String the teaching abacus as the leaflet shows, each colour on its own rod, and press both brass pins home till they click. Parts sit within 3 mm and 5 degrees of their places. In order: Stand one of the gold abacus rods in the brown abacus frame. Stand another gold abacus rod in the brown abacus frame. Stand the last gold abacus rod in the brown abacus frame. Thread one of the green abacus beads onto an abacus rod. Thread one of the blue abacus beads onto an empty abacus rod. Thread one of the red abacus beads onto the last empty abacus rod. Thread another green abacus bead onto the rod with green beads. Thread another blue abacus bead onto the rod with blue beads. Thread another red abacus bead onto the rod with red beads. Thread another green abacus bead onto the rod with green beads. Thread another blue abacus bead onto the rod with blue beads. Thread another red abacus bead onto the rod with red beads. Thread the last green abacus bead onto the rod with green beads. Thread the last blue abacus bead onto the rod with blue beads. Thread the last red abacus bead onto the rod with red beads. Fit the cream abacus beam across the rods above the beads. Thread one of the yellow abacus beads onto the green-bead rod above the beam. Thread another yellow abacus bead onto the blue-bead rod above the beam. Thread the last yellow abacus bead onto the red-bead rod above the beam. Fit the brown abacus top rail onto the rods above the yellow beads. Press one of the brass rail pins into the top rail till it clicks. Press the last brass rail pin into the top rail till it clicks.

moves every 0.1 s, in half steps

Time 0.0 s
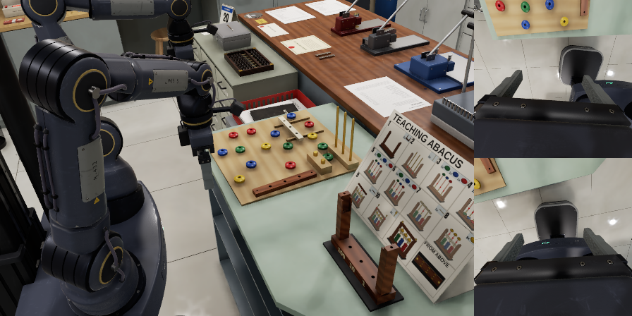C535 R470647449500600500518500402110e437558385 L456632534500600500518500402110e383561507

R498498498 L498498498
B500501497
B500502491
B499504482
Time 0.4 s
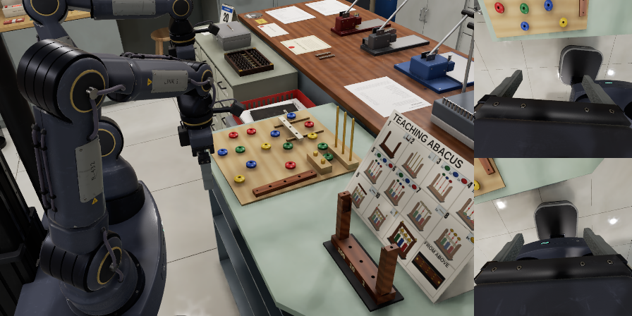C535 R470647448500600500516500401110e436558385 L457632533500600500516500401110e384561508

B499507473
B498509464
B498511456
B498513448
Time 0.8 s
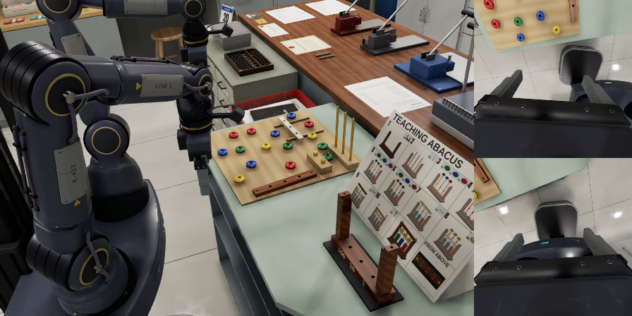C535 R470647443500600500505500400110e430558385 L467632529500600500504500400110e391561512

B498515441
B498516436
R498500500 B498518431
B498519425
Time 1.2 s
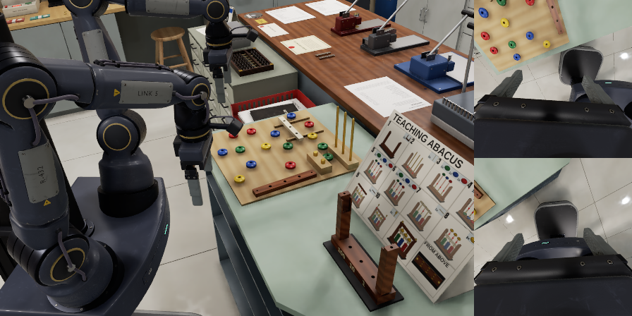C535 R469647435500600500484500401110e418558386 L484632520500600500484500401110e405561518

B498519422
B498520419
B497521419
B497521419
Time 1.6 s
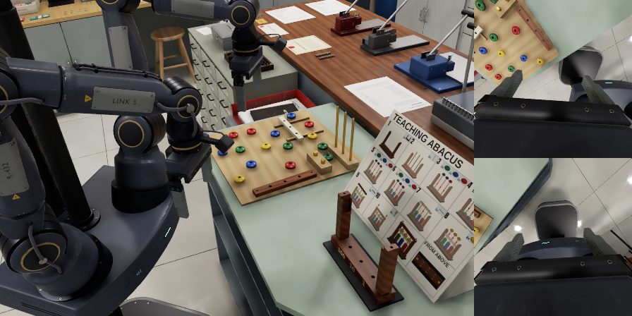C535 R466647427500600500464500407110e405558390 L499632506500600500463500407110e423561522

B498520420
B498519424
B498519424
B498518429
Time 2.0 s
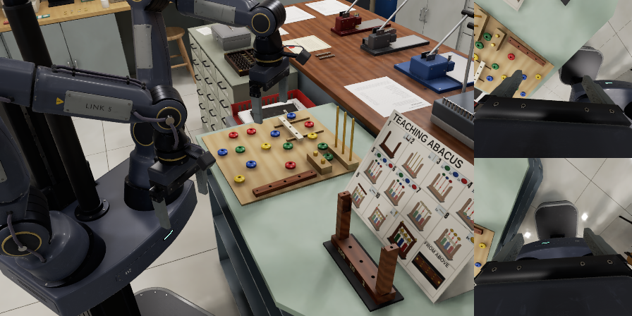C535 R460647417500600500440500420110e392558397 L513632486500600500440500420110e442561521

B498516435
B498514442
B498513446
B498511455
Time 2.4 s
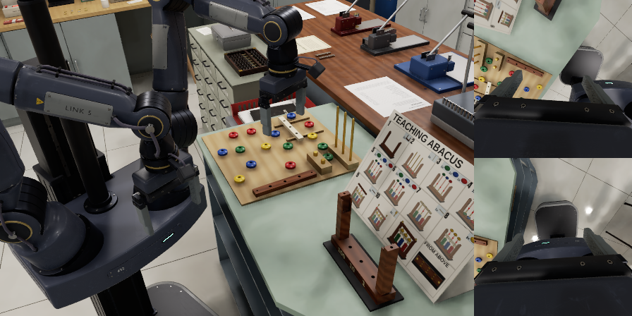C535 R455647412500600500427500431110e384558405 L518632470500600500427500431110e456561517

B498510463
B499507472
B499505481
B500503489
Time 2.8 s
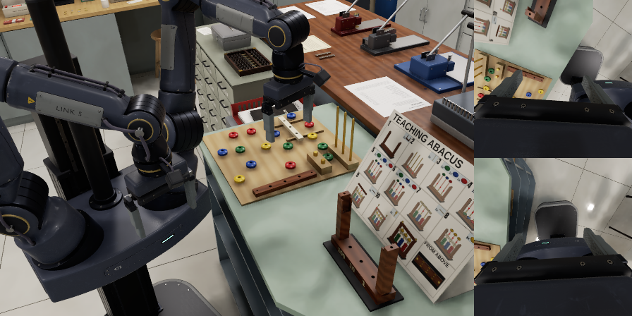C535 R453647410500600500422500437110e381558409 L520632463500600500422500437110e462561515

hold
hold
hold
hold
hold
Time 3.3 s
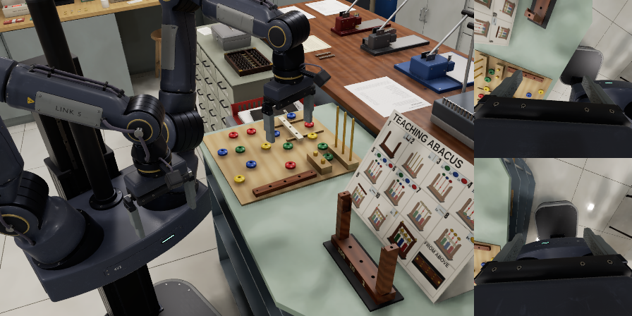C535 R453647410500600500422500437110e381558409 L520632463500600500422500437110e463561514

L509504518500496500500
L524512536498492498460
L542520555496488497460
L553524571497482495460
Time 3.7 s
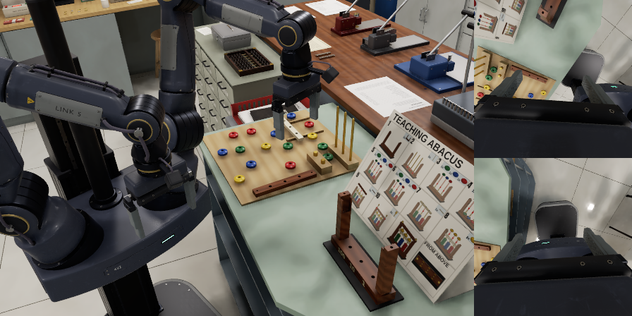C535 R453647410500600500422500437110e381558409 L527636472501600499427500432110e462561514

L560528581495478495500
L561528583495478493460
L563528583497476493460
L562528581497476493460
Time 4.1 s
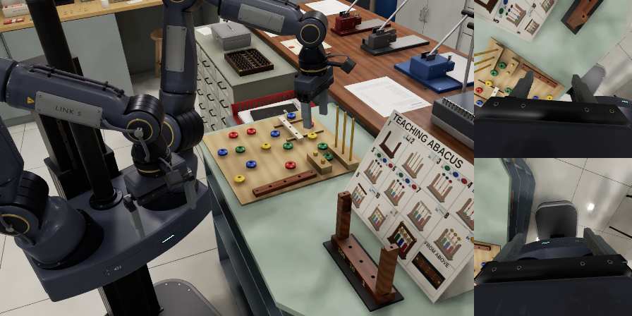C535 R453647410500600500422500437110e381558409 L541642490505600496440500420069e464560511

L561530583497474493460
L561530583497474493462
L561530583497474491500
L560530581497476491500
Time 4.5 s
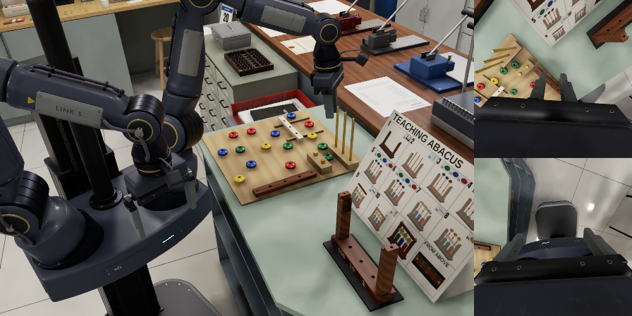C535 R453647410500600500422500437110e381558409 L553648506510599495454500411024e474561505

L561532583497476491500
L560532581497476493500
L559534583499476494500
L560536581499478492500
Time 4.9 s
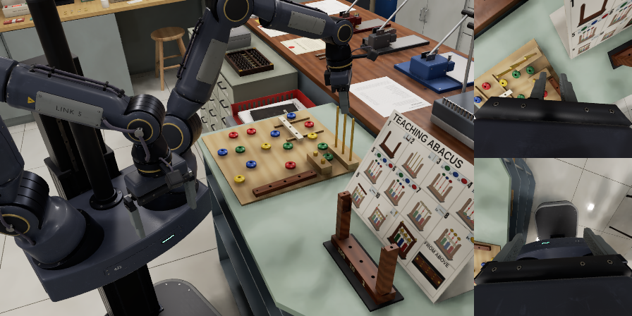C535 R453647410500600500422500437110e381558409 L568657526516599495473500404024e490567501

L556538576499480492500
L548538565499482494500
L531536544499488496500
L515528521501494496500
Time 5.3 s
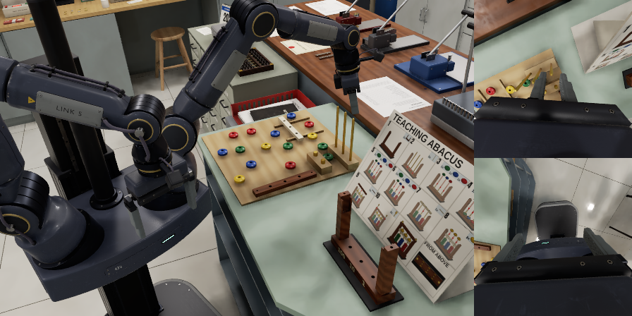C535 R453647410500600500422500437110e381558409 L578666539520598496484500401024e504577503

L503514509500496498500
hold
L498498500
hold
L498500500
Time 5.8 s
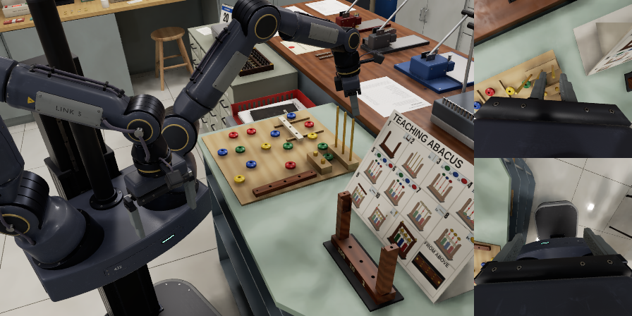C535 R453647410500600500422500437110e381558409 L578667539520598497485500401024e505578503

L496512497
L496526497
L498538498
L498544498
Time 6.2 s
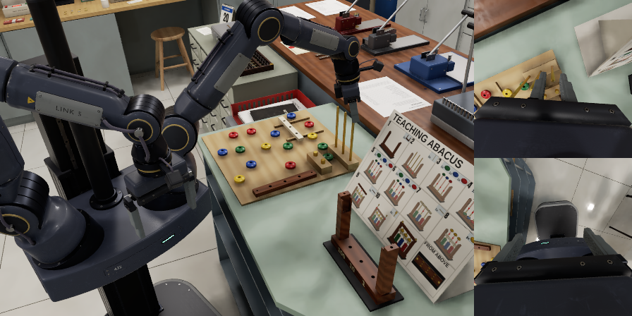C535 R453647410500600500422500437110e381558409 L578674539520598497485500401024e507580504

L498536500
L496524499500500498476
L496514499
L498504500
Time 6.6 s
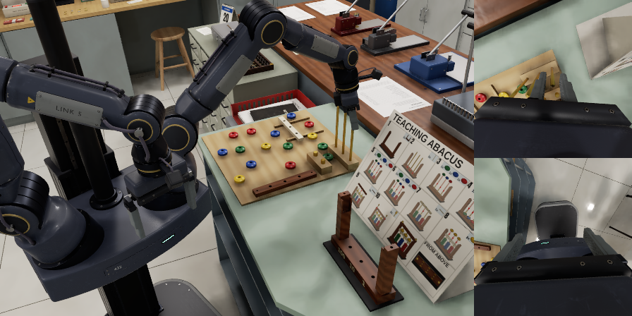C535 R453647410500600500422500437110e381558409 L578679538521598497485500401020e509582504

hold
L498498500
hold
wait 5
L496496501
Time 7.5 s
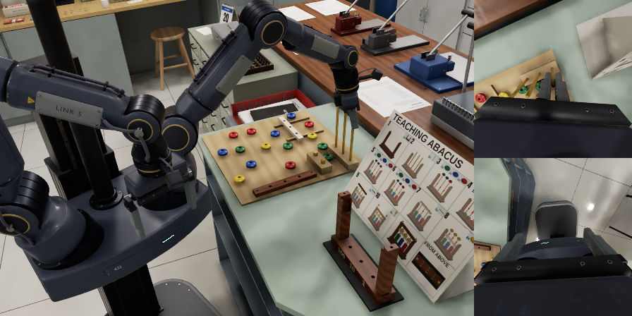C535 R453647410500600500422500437110e381558409 L578679538521598497485500401007e509582504

hold
hold
hold
L496476499
L496456499
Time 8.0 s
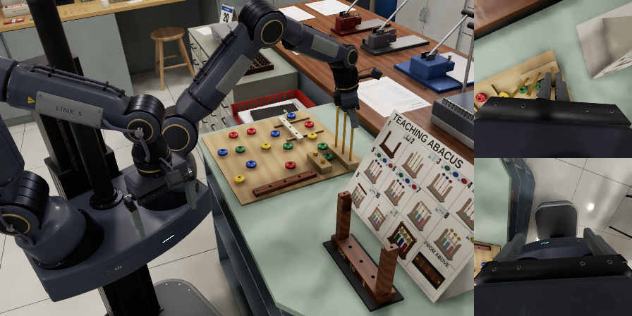C535 R453647410500600500422500437110e381558409 L578677538521598497485500401007e508581504

L496440499
L496432497
L498418488
L495410471
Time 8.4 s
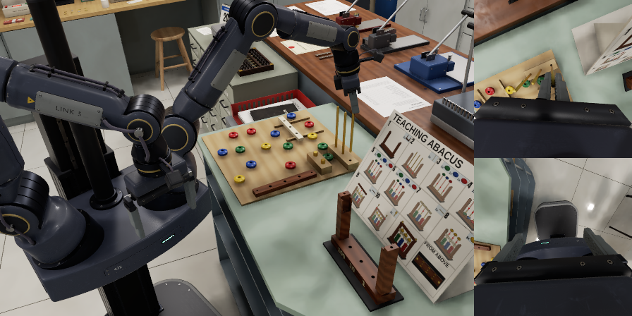C535 R453647410500600500422500437110e381558409 L578663537521598497485500401007e503576503

L491416444
L488436423
L487458407
L486476398
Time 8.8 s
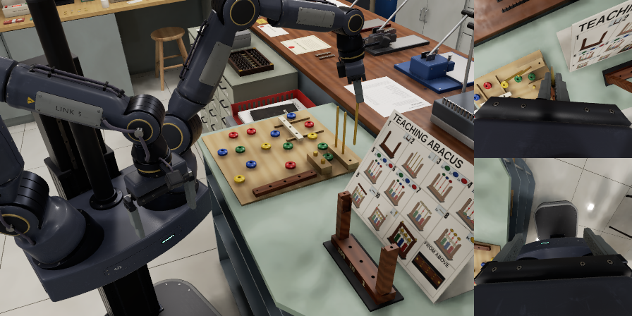C535 R453647410500600500422500437110e381558409 L576649522521598497485500401007e493568499

L487492395
L485498394
L485504396
L484508398
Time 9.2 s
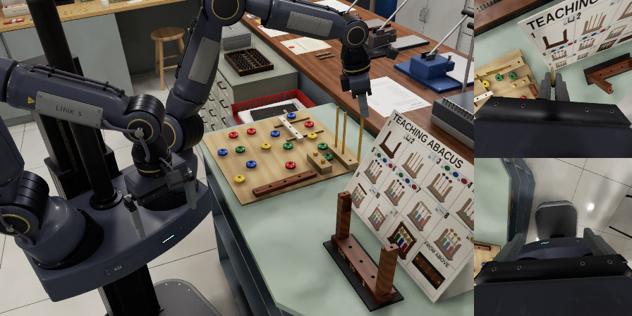C535 R453647410500600500422500437110e381558409 L574648498521598497485500401007e487565497

L485510396
L485512394500502502500
L485512396
L485514394
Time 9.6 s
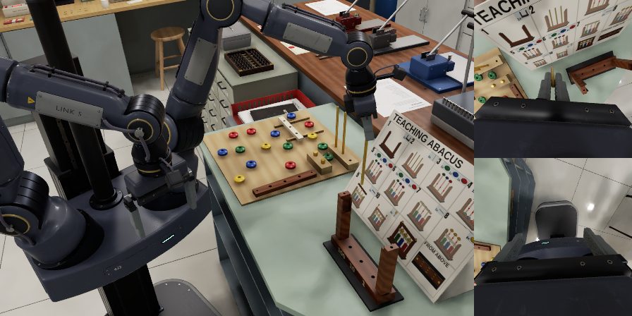C535 R453647410500600500422500437110e381558409 L571651475520598497484500401007e488565492

L485514396
L485514394
L485514394498500500500
L485514396
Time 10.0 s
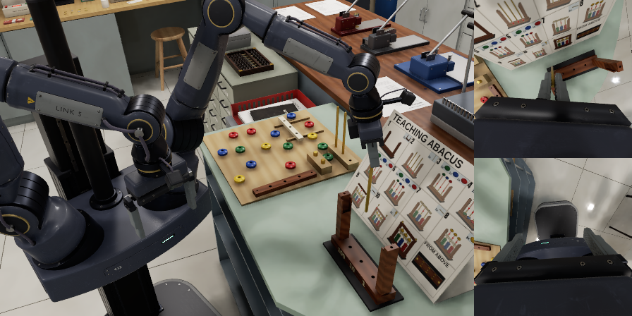C535 R453647410500600500422500437110e381558409 L569655455520598497484500401007e491566483

L485514396
L484514398
L486516400
L487518409
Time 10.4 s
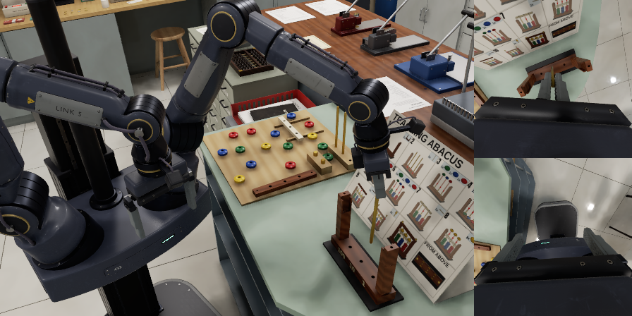C535 R453647410500600500422500437110e381558409 L566659429520598497484500401007e494570470

L489520433
L492522460
L495528481
L497532495
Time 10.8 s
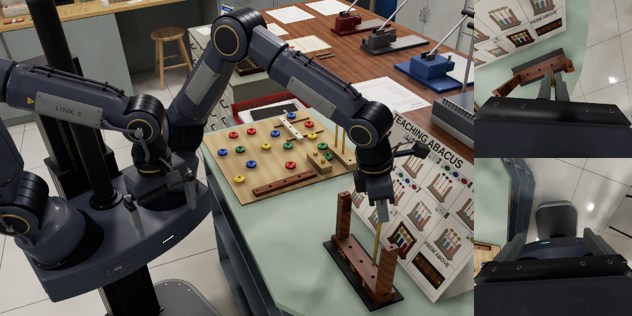C535 R453647410500600500422500437110e381558409 L565665419521598497484500401007e496574463

L498520502
hold
hold
L500508502
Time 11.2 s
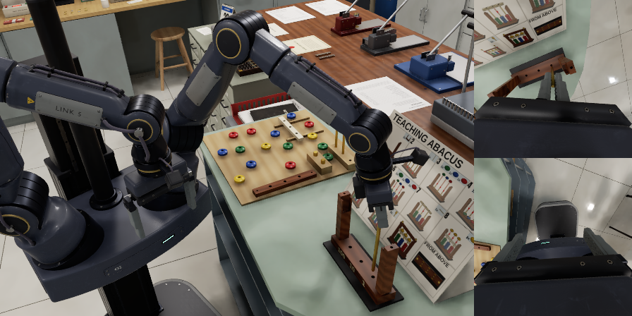C535 R453647410500600500422500437110e381558409 L565667419521598496484500401007e496574462

L502518502
L502520502
L500518502
L498516502
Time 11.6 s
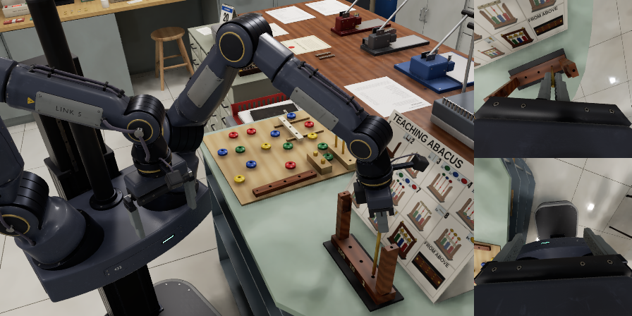C535 R453647410500600500422500437110e381558409 L565672419521598496484500401007e498576461

L498516502
L498518502
L496520499
L496520499
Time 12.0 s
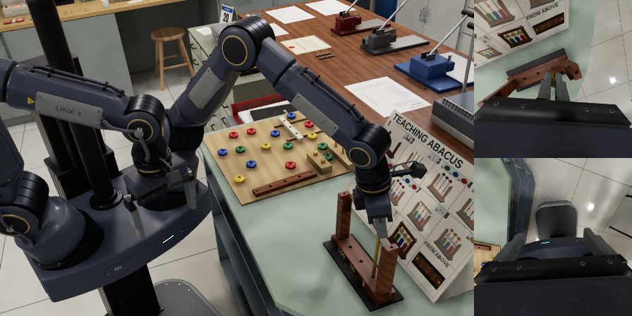C535 R453647410500600500422500437110e381558409 L565676419521598496484500401007e499577460

L496518499
L496512501
hold
hold
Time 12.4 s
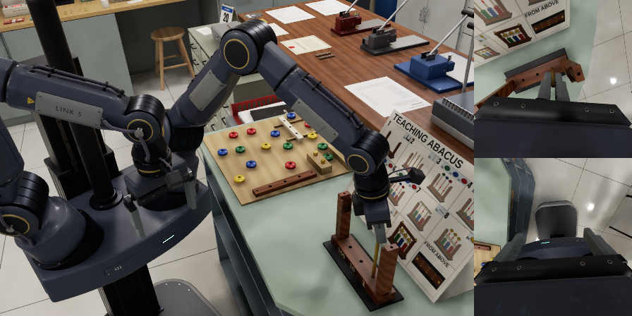C535 R453647410500600500422500437110e381558409 L565679419521598496484500401007e500578459

hold
L496498499502500500517
hold
hold
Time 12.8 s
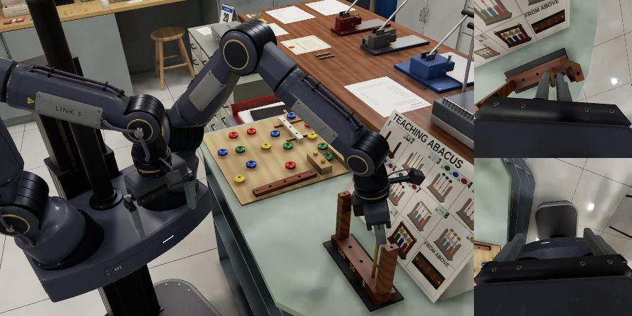C535 R453647410500600500422500437110e381558409 L565679419521598497484501401012e499578458

hold
hold
hold
L498486500
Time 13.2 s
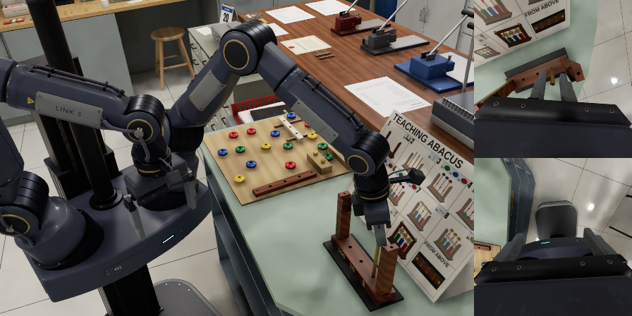C535 R453647410500600500422500437110e381558409 L565679419521598497484501401024e499578458

L498464502
L499446504
L501444508
L507452530
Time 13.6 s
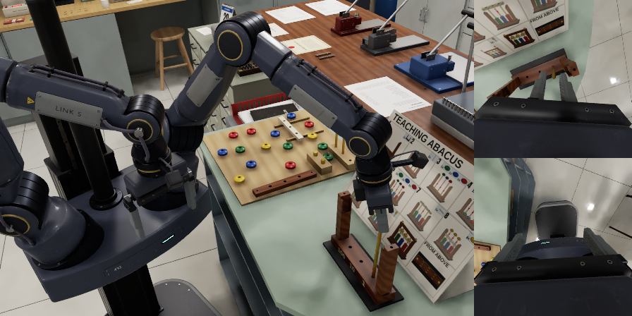C535 R453647410500600500422500437110e381558409 L565669420521598497484500401024e497575462

L516468561
L524482589
L526492602
L525496607
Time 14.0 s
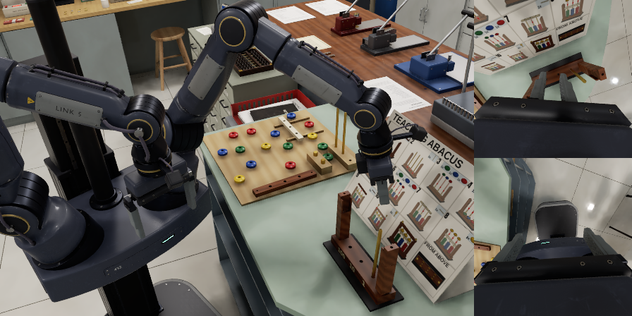C535 R453647410500600500422500437110e381558409 L571666440521598497484500401024e497572472

L521498607
L517500608
L515500606
L515500610
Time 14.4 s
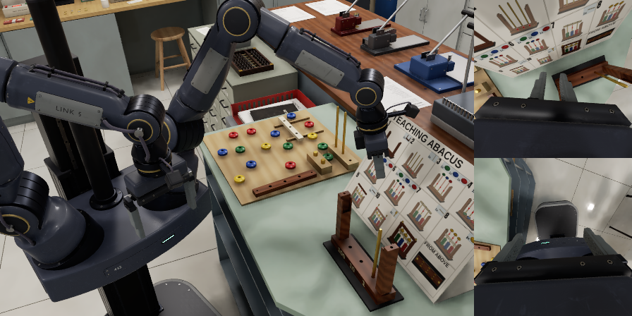C535 R453647410500600500422500437110e381558409 L575666463521598497484500401024e497570483

L511500607
L509498607
L509498609
L507496608
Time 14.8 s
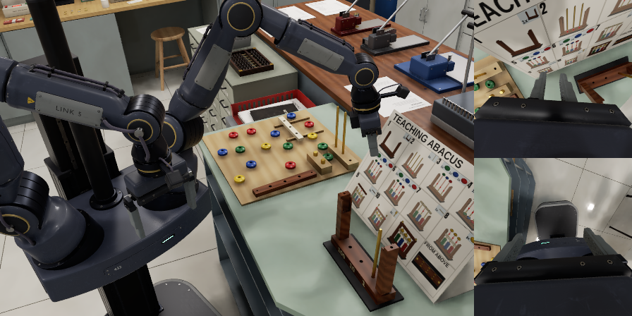C535 R453647410500600500422500437110e381558409 L578666488521598497484500401024e497570491

L502496610
L501496608
L499494607
L496494609
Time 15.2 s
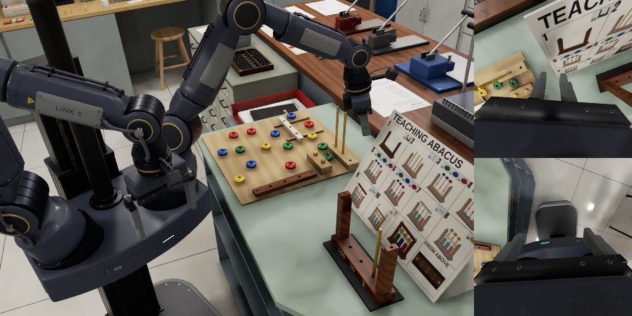C535 R453647410500600500422500437110e381558409 L578666511521598497484500401024e498571498

L494494610
L492494612
L491492608
L489492606
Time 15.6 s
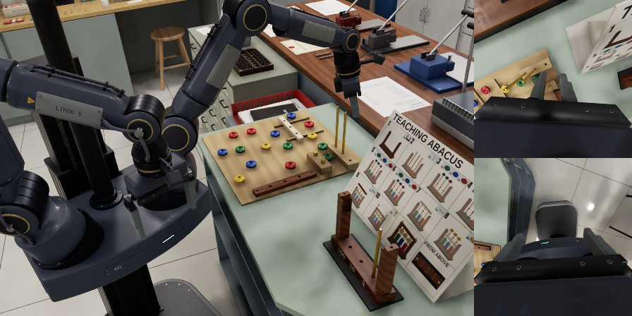C535 R453647410500600500422500437110e381558409 L577664535521598497484500401024e500574505

L487496595
L486504575
L489512541
L495512517
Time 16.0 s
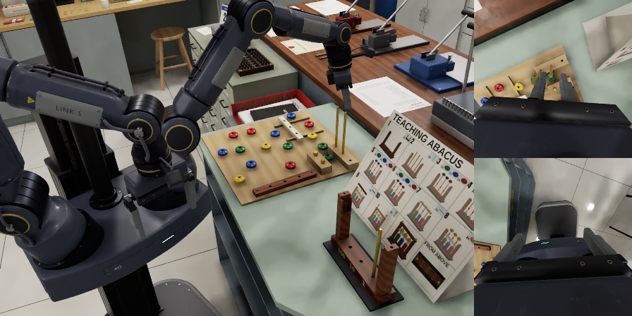C535 R453647410500600500422500437110e381558409 L574666549520598497484500401024e502578510

L497504506
hold
hold
L498512500
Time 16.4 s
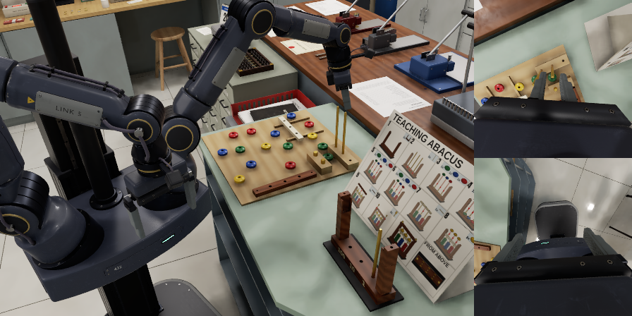C535 R453647410500600500422500437110e381558409 L574667549521598497484500401024e503578510

L498528500
L498542500
L498546500
L496536499
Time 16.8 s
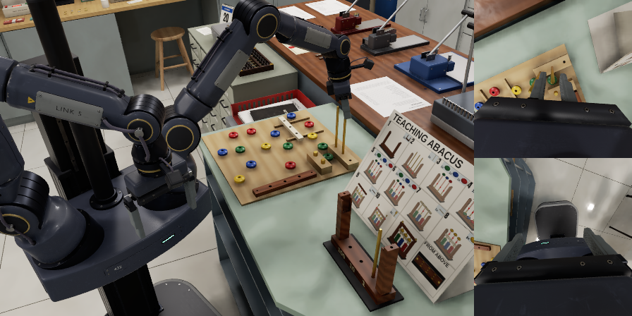C535 R453647410500600500422500437110e381558409 L574676549520598497484500401024e506581511

L496524499500500500476
L498512502
L498506502
hold
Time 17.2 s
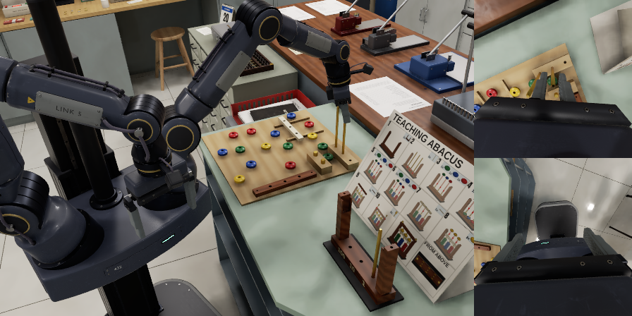C535 R453647410500600500422500437110e381558409 L574679549520598497484500401013e507583512

hold
L496498499
hold
hold
hold
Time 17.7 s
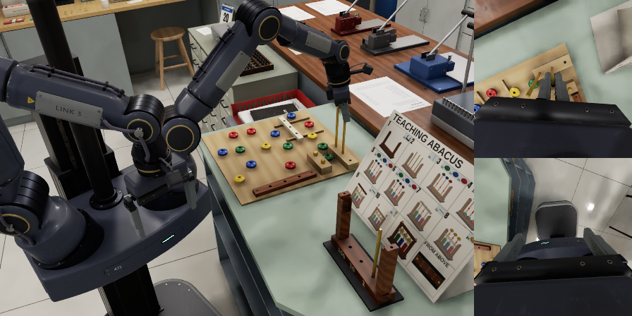C535 R453647410500600500422500437110e381558409 L574679549520598497484500401007e507583512

L498478500
L498456500
L498440500
L499432496
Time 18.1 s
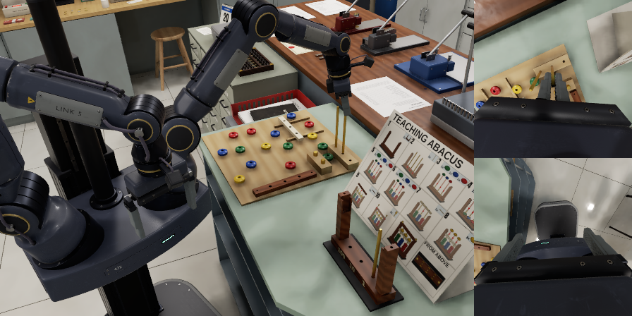C535 R453647410500600500422500437110e381558409 L574671549520598497484500401007e504580511

L502424478
L505418458
L504422436
L505434420
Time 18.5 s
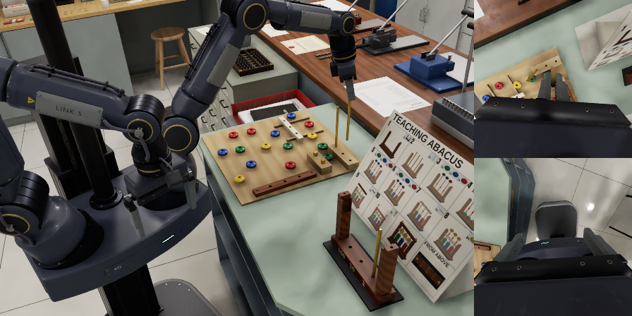C535 R453647410500600500422500437110e381558409 L576655540521598497484501401007e498573507

L505446408
L502456403
L500466401
L496472398
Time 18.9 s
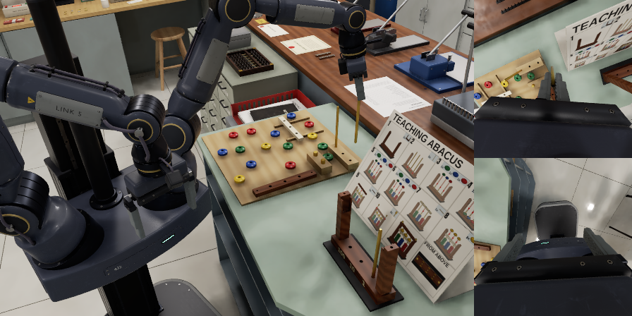C535 R453647410500600500422500437110e381558409 L577645519520598497484501401007e491568502

L494478398
L492484397
L491488395
L487492395
